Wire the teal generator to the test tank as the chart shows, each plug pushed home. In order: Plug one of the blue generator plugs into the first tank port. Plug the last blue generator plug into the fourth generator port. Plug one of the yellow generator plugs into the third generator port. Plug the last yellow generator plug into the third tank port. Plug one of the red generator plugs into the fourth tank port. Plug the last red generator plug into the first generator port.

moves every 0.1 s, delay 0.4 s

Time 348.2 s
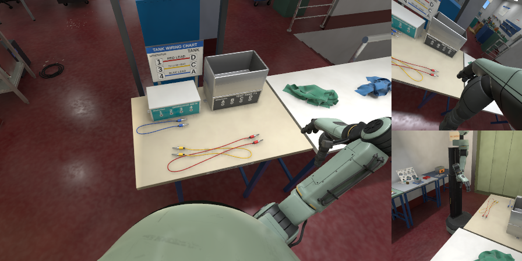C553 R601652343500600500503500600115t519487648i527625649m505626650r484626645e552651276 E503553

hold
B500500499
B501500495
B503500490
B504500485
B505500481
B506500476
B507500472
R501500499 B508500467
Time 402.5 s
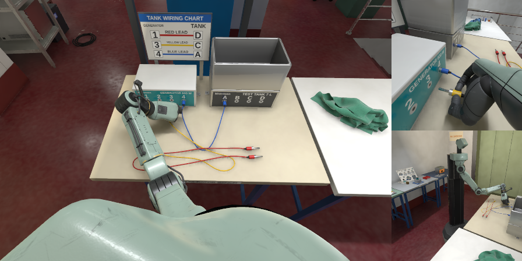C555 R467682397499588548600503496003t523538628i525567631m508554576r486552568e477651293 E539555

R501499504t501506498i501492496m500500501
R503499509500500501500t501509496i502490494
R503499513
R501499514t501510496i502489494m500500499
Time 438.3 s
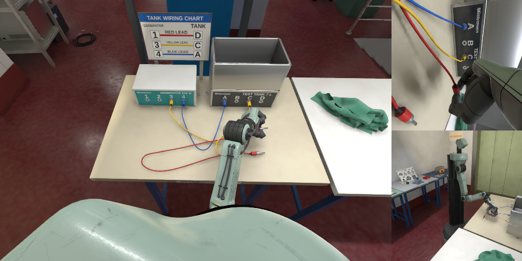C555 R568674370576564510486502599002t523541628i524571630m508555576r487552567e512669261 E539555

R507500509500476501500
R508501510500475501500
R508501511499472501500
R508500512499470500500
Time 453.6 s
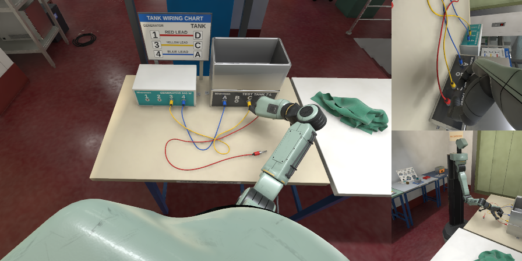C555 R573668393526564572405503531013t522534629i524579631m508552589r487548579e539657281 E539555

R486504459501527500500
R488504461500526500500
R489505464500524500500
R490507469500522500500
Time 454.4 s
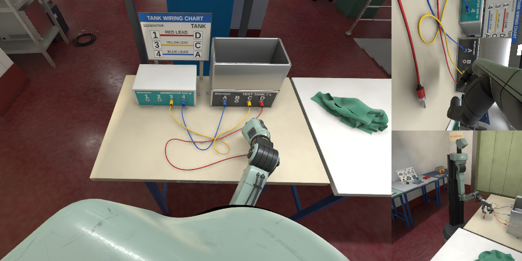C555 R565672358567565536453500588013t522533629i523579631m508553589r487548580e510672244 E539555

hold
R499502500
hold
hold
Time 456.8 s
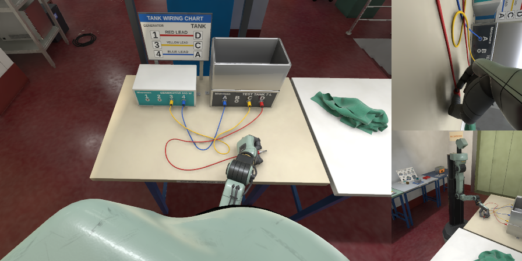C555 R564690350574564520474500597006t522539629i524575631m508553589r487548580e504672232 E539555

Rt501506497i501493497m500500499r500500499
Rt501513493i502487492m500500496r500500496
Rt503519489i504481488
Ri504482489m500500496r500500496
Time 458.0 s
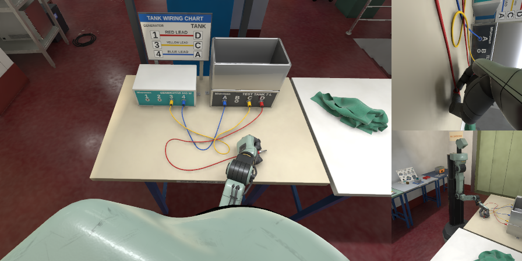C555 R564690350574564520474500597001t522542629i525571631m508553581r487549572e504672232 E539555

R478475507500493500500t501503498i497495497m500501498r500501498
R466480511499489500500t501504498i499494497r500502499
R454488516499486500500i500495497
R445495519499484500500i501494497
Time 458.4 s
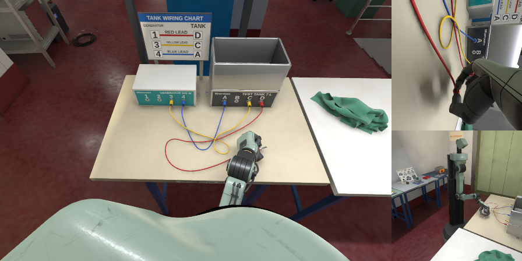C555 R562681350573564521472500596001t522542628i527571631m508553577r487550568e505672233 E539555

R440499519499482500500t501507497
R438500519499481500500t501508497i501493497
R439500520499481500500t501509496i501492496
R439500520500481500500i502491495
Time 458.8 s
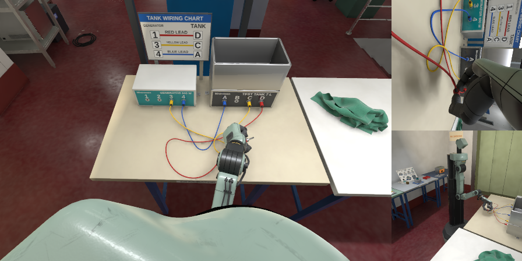C555 R545674356569564533455501589002t523540628i524570631m508554575r487552567e506672236 E539555

R438500520500480500500
R438500520499480501500
R439500520499481501500
R439500521500481500500
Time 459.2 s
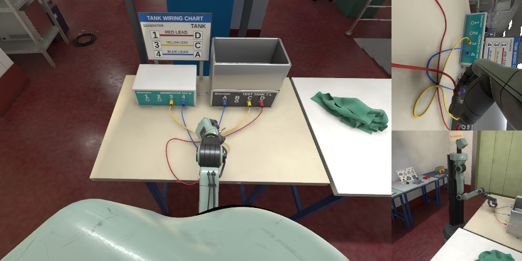C555 R517674365558564550432504574002t523541628i524570631m508554575r487552567e507672239 E539555

R438500521500480500500
R438500520499480500500
R440500519499481500500
R441500520500482501500
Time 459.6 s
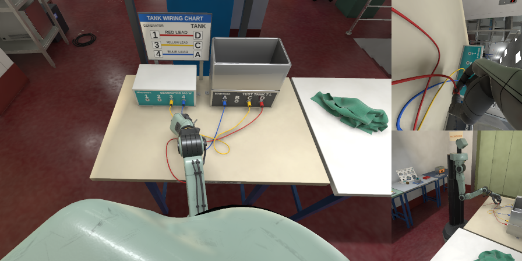C555 R489674374542564564414505551002t523541628i525570631m508554575r487552567e506671248 E539555

R446501520500483501500
R453501519500484500500
R463503519500488500500
R473505519500491501500
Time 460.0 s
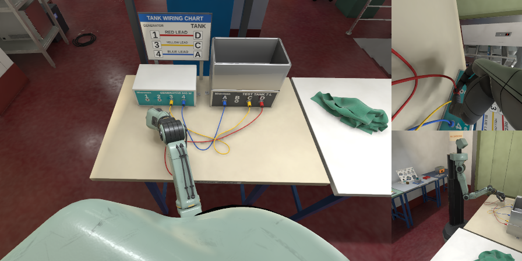C555 R464674381526564572404507528002t523541628i525570631m508554575r487552567e501669261 E539555

R482508520500494501500
R489509521500496501500
R495510520
R499509517500499500500
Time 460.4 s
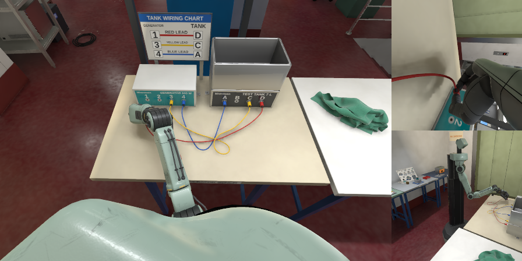C555 R441675391509564576400508505002t523541628i525570631m508554575r487552567e494665273 E539555

R501505510
hold
Rt501508497i501493496
Rt501505498i500495498
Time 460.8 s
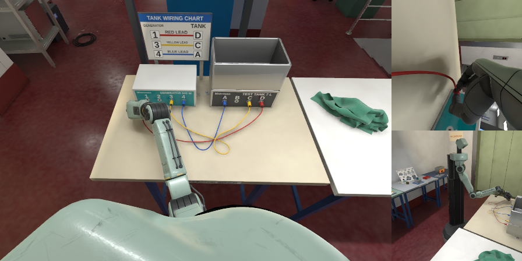C555 R436679399505564576400508500002t523541628i525570631m508554575r487552567e492661281 E539555

hold
R500500502500500501500t501506497i501494497
R500499505500501501500
R500499506t501507497i501493497
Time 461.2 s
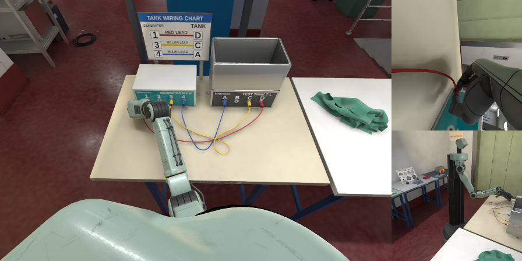C555 R436679401505564577400508500002t523541628i524570631m508554575r487552567e491660283 E539555

R499499505
R500499505
R500499506
R500500505
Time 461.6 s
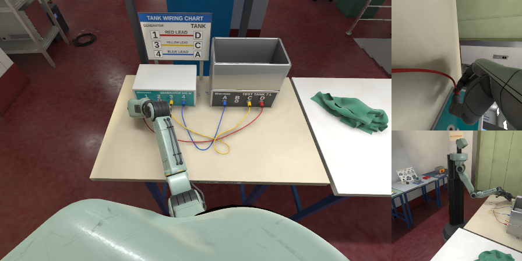C555 R436679402505564577400507501002t523540628i524570631m508554575r487552567e491660284 E539555

R500500504
R500500504
R501500504
R501500504
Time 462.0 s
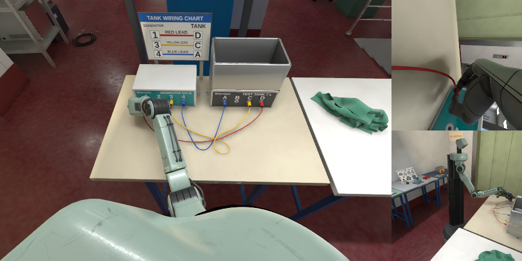C555 R436679405505564577400507501002t523540629i524570631m508554575r487552567e491659286 E539555

R500500505
R500500505
R501500503
Rt501509497i502492496
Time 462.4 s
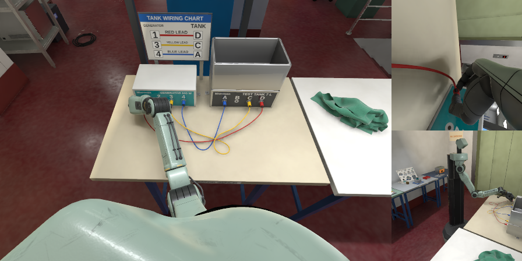C555 R436679407505564577400507501002t523540629i524570631m508554575r487552567e491658287 E539555

Rt501510496i502490495
Rt501511495i502489494
Rt501513494i502487493
Rt501514493i502486492
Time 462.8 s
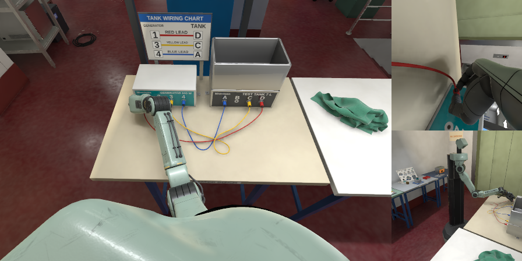C555 R436679408505564577400507501002t523540628i524570631m508554575r487552567e490657289 E539555

Rt502520490i504481489m500500501
R500500502t502521489i504480488
R500500502500499500500
hold
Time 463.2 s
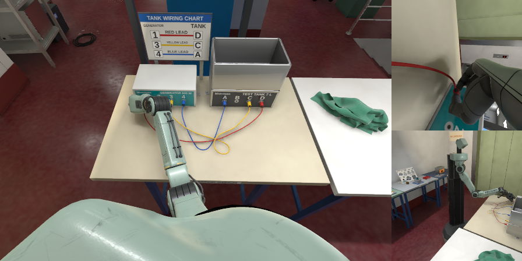C555 R436679408505564577400507501002t523541629i524570631m508554575r487552567e490657289 E539555

R500500503
R500500504
R500500505
R500500505
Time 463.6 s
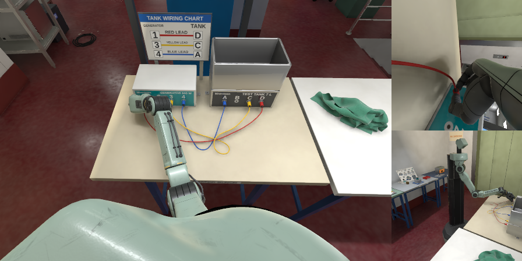C555 R436679408504564577400507500002t523541629i525570631m508554576r487552567e490657289 E539555

R500501505
R500500504
R500500504
R500501506
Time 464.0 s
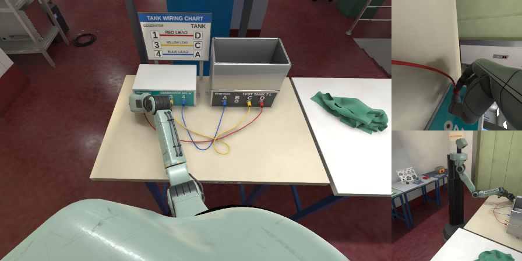C555 R436679409504564577400507500002t524541629i525570631m508554576r487552567e490657290 E539555

R500501506
R500501507
R500501508
R500501508
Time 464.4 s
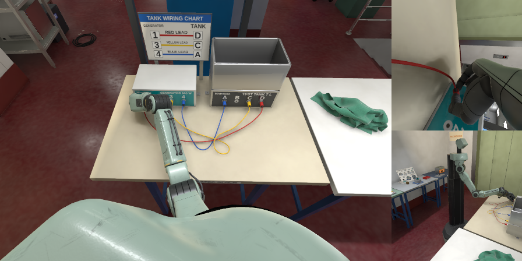C555 R436679410504564577400507500002t524541629i525570631m508554576r487552567e490656291 E539555

R500501508
R500502509
R500502510
R500502510
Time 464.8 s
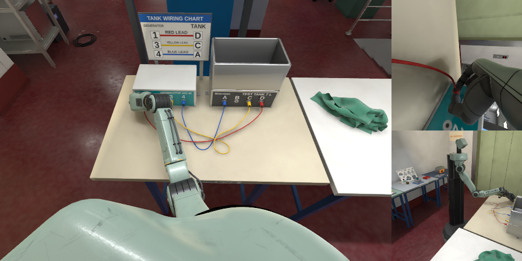C555 R436679411504564577400507500002t524541629i526570630m508554576r487552567e490656292 E539555

R500502510
R500503510
R500503509
R500503509
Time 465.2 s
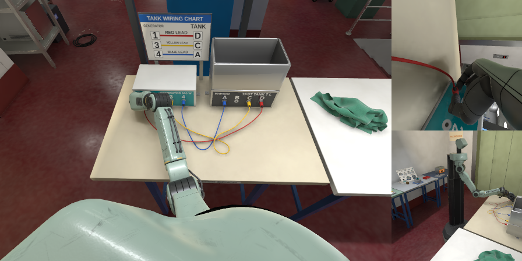C555 R435679413504564577400507500002t524540629i526569630m508554576r487552567e489655293 E539555

hold
R500503507
hold
hold
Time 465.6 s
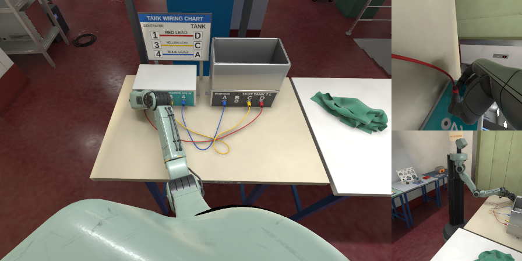C555 R436679414504564577400507500002t524541629i525569630m508554576r487552567e489654294 E539555

hold
R500503503
R500503500
R500503498
R500503496
hold
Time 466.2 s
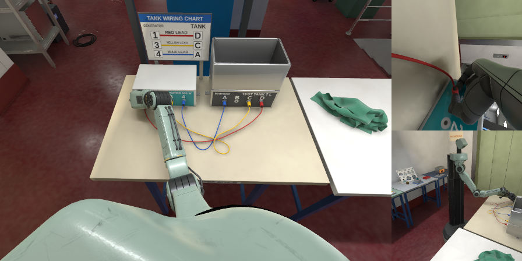C555 R436679415504564577400507500002t524541629i525569630m508554576r487552567e489654295 E539555

hold
R500503499t502516491i502484491
R500503500t501506497i501494497
Rt500499500i499500500
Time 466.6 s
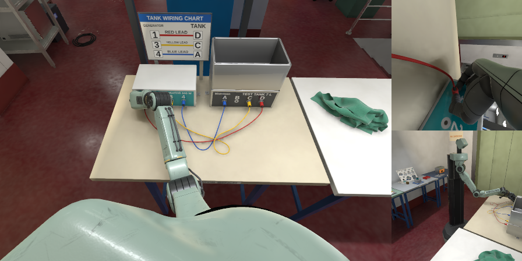C555 R436678413504564577400507500001t523541629i525570631m508554576r487552567e490654293 E539555

Ri497501500
Rt500499500i499502500
R500501499t501499500
R500497497t501497500i500503500
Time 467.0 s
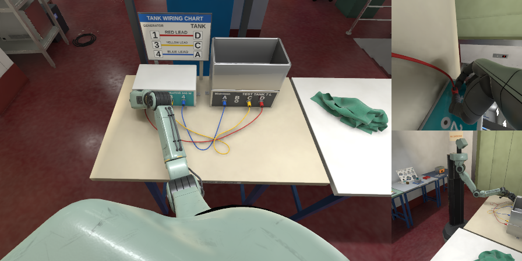C555 R436678414504564577400507500001t523541629i527570631m508554576r487552567e489654294 E539555

R499491495t501494500i499507499m500499504r500498503
R499484492t500495500i499506499m500500507r500498506
R500479488t499500500i499501500m500500507r500499507
R500478485t499499500i499501500m499500507r500499507
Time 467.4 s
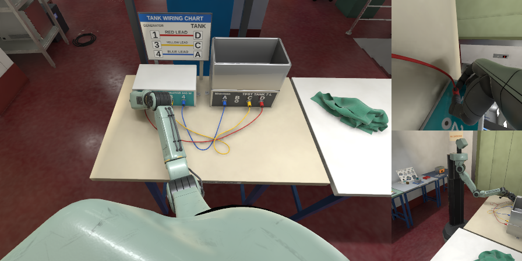C555 R436679413504564577400507500005t522539629i525572631m508554576r487552567e490654293 E539555

R500477481t500496500i499504500m499499506r500499506
R500475475500500500500t500492500i499509500m500499505r500498505
R499472470t500492500i499508500m500500502
R499472465t500495500m500500502
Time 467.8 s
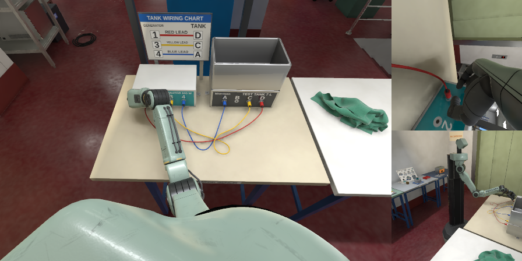C555 R436671409504564577400507500011t522535629i524577631m508554583r487550573e490655291 E539555

R499473463
R499477467
R499481473
R499486480
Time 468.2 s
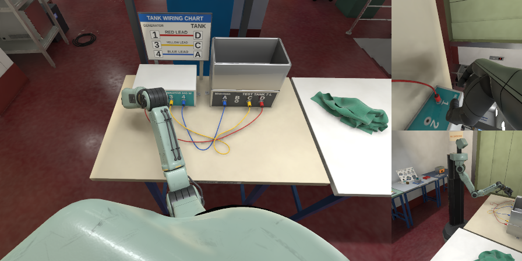C555 R436659397504564577400507500022t522527629i523585631m508553588r487548579e490658286 E539555

R499490486
R500495493
hold
hold
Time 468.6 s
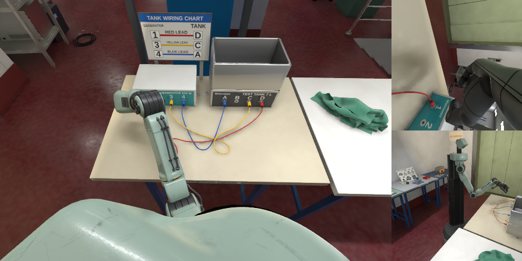C555 R436650383504564577400506500024t522526629i523586631m508552590r487548579e490661281 E539555

hold
hold
hold
hold
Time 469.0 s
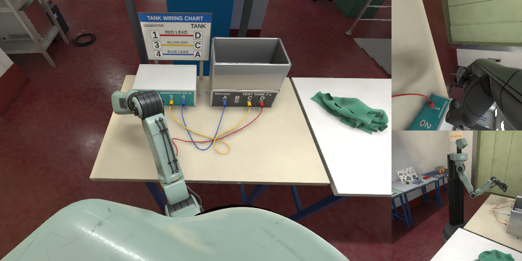C555 R436648380504564577400507500024t522526629i523586631m508552590r487548579e489662280 E539555

hold
hold
hold
hold
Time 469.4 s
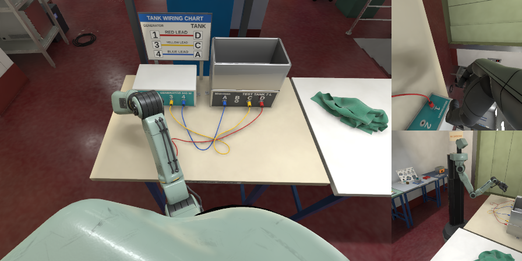C555 R436648380504564577400507500024t522526629i523586631m508552590r487548579e489661280 E539555

hold
hold
hold
hold
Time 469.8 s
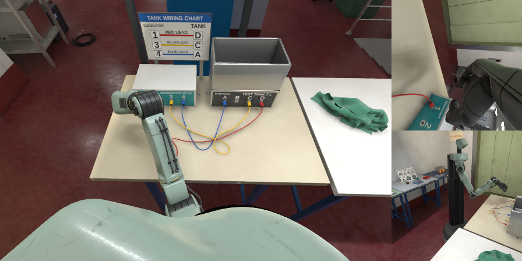C555 R436648380504564577400507500024t522526629i523586631m508552590r487548579e489661280 E539555

done
